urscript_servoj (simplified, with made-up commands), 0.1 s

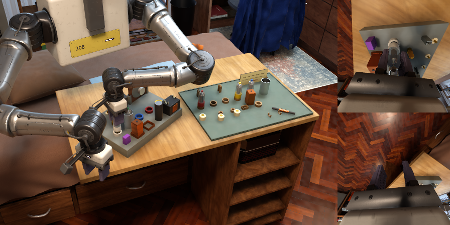R joints 75 40 -75 90 78 -95 108, 579 -236 979, 0 0 -100, -87 -49 0, 42. L joints 70 11 -96 122 68 -92 23, 302 -37 901, 1 0 -100, -100 -4 -1, 27. Torso joints 346. Base. Camera 1344 -492 1829, -65 43 -62, 54 84 1
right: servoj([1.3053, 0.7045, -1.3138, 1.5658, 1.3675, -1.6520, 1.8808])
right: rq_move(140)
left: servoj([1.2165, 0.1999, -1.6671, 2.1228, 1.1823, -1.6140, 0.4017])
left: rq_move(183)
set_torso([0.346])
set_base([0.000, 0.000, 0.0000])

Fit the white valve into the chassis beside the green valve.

left: servoj([1.2012, 0.2010, -1.6848, 2.1107, 1.1569, -1.6011, 0.3947])
left: rq_move(254)
